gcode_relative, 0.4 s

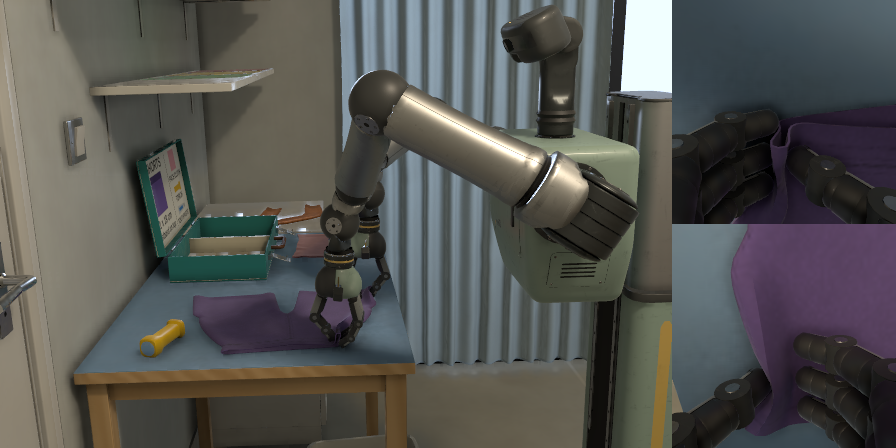R 380 -340 798, 5 0 -100, 100 0 5, 14, tips 0 -17 144, 23 15 146, 0 15 146, -23 15 146. L 448 -79 797, 5 0 -100, 99 -9 5, 6, tips 0 10 142, 23 -13 145, 0 -13 145, -23 -13 145. Base. Camera 439 1238 1352, 0 -97 -24, -100 0 -3

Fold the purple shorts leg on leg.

T1 G91 G1 X1.3 Y0.3 Z0.3 A0.0 B0.0 C0.0 S5.9
T1 M100 (thumb) 0.0 5.3 -1.0
T1 M100 (index) 0.0 -4.6 -1.5
T1 M100 (middle) 0.0 -3.4 -1.0
T1 M100 (ring) 0.0 -3.5 -1.0
T2 G91 G1 X0.9 Y0.2 Z0.2 A0.0 B0.0 C0.0 S22.1
T2 M100 (thumb) 0.0 4.6 1.7
T2 M100 (index) 0.0 -1.4 0.4
T2 M100 (middle) 0.0 -0.9 0.7
T2 M100 (ring) 0.0 -1.1 1.2
